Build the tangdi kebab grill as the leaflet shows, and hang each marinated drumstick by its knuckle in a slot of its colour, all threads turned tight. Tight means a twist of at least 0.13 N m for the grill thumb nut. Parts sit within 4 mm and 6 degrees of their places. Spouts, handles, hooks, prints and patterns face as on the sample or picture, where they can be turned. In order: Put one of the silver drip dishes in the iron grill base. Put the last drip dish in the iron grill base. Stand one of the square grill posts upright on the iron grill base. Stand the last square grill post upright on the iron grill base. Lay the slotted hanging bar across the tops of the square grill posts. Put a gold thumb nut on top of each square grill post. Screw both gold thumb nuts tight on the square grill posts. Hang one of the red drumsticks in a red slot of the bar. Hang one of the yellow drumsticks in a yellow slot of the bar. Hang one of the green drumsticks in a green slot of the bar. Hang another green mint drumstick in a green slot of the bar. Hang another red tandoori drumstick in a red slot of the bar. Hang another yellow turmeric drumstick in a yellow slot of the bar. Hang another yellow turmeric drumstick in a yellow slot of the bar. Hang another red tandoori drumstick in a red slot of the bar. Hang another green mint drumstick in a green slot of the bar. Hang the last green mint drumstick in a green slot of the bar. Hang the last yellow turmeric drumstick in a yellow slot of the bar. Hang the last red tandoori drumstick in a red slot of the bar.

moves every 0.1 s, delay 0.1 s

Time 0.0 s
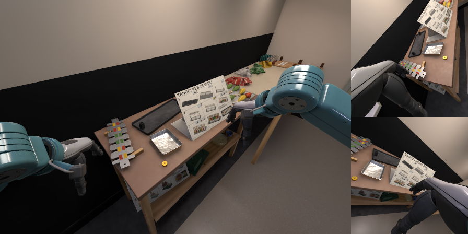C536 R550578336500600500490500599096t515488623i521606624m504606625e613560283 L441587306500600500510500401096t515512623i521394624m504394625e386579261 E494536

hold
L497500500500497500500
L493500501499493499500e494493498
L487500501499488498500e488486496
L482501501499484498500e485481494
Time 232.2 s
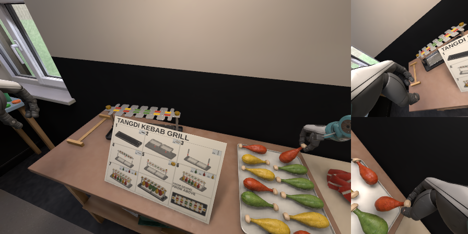C536 R634609350514599498517500598007t515531624i515562626m506544564e621579258 L397557325500600500509500400032t515477624i524430625m506430625e367538242 E494536

R489475502496502484500
R495487502496505486500
R504505502497509489500
R510519501498512491500
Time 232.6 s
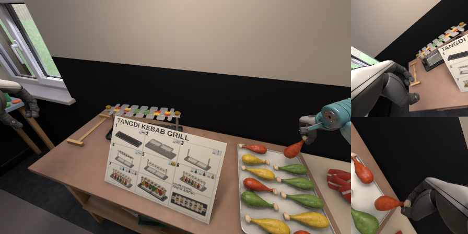C536 R632603351534594491525500597007t515531624i515562626m506545563e620577263 L397557325500600500509500400032t515477624i524430625m506430625e367538242 E494536

R511521500498511493500
R508516500498508496500
R504508500499505498500
hold
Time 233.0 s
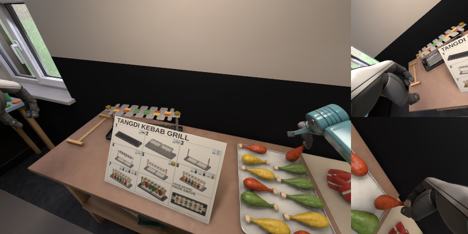C536 R636610351538591484537501593007t516531624i515562626m506545563e617580265 L397557325500600500509500400032t515477624i524430625m506430625e367538242 E494536

hold
hold
hold
hold
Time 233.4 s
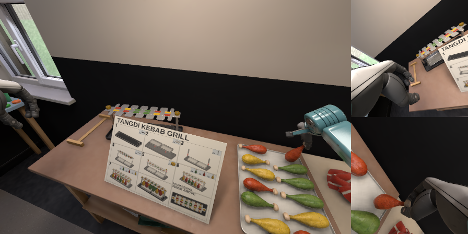C536 R636610351539591484537501593007t516531624i515562626m506545563e617580265 L397557325500600500509500400032t515477624i524430625m506430625e367538242 E494536

hold
R501497500 L500497500
R501490500e498494499 L500491499e501499503
R500482500501500500500e495488499 L500482499e503496505
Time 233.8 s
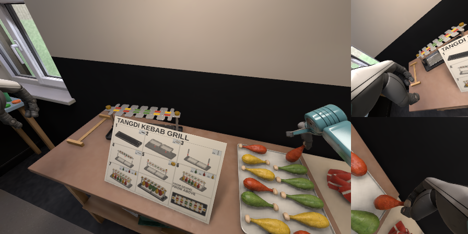C537 R636609351539591484537501593007t516531624i515562626m506545563e617580265 L397556325500600500509500400032t515477624i524430625m506430625e367539243 E494536

R499475499e494483500 L500475499e504491506
R500473499e494482501 L500474499e505489507
R500476500e494482502 L501477500e504489506
R500479501e494483501 L500479501e504488505
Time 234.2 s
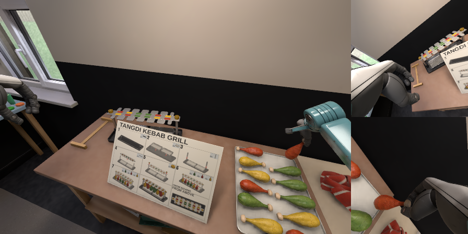C536 R636608354539591485537500593007t516531624i515562626m506545563e614581269 L397555328500600500509500400032t515477624i524430625m506430625e369544248 E494536

R500481500e494484501 L500480501e504489504
R500482500e493484501 L500482501e504491504
R499488500e492486500 L500488501e504493502
Re494494500 L500496501e503499502
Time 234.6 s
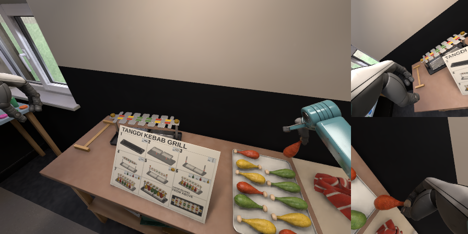C536 R635609356539591485537500593007t516531624i515562626m506545563e611584271 L397557331500600500509500400032t515477624i524430625m506430625e370548253 E494536

R500500500 Le501502501
R500501501499500500500
R500498501
hold
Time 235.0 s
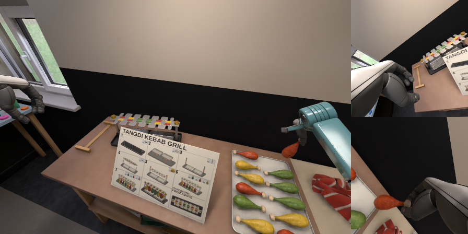C536 R635610357539591484537501593007t516531624i515562626m506545563e610584272 L397557331500600500509500400032t515477624i524430625m506430625e370549253 E494536

hold
B501502501
B504508502
B509516503
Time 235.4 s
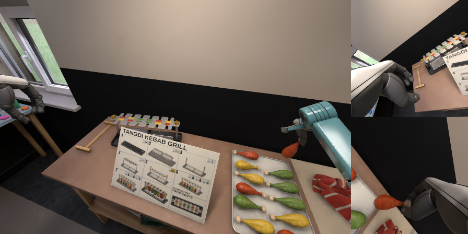C536 R635610357538591484537501593007t516531624i515562626m506545563e610584272 L396557331500600500509500400032t515477624i524430625m506430625e370550253 E494536

B514524504
B518531505
B521537506
B524543507
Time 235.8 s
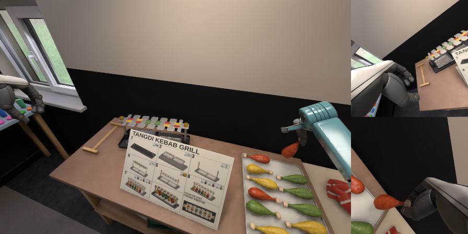C536 R635610357539591484537501593007t516531624i515562626m506545563e610584272 L396557331500600500509500400032t515477624i524430625m506430625e370549253 E494536

B527549508
B529553508
B531556509
B533559509
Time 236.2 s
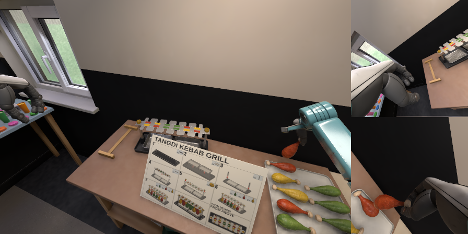C536 R635610357539591484537501593007t516531624i515562626m506545563e610584272 L397557331500600500509500400032t515477624i524430625m506430625e370549253 E494536

B534560510
B534561510
B533561510
B532559509
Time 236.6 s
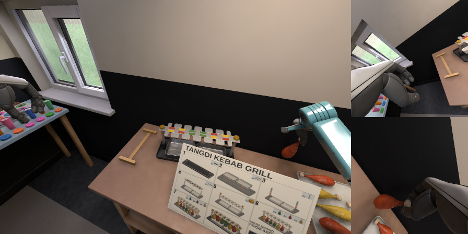C537 R635610357539591484537501593007t516531624i515562626m506545563e610584272 L397557331500600500509500400032t515477624i524430625m506430625e371549253 E494536

B531556509
B530553509
B527549508
B524544507
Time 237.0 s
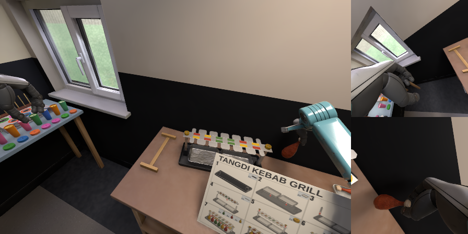C537 R635610356539591484537501593007t516531624i515562626m506545563e611584271 L397557331500600500509500400032t515477624i524430625m506430625e371549253 E494536

B521538506
B518532505
B514525504
B510517503
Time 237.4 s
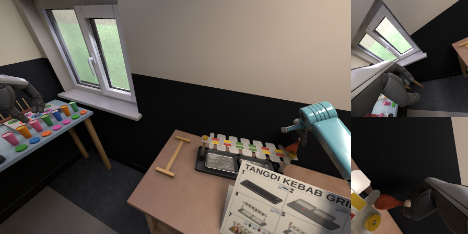C537 R636610356539591484537501593007t516531624i515562626m506545563e611584272 L397558331500600500509500400032t515477624i524430625m506430625e371549253 E494536

B506510502
hold
hold
hold
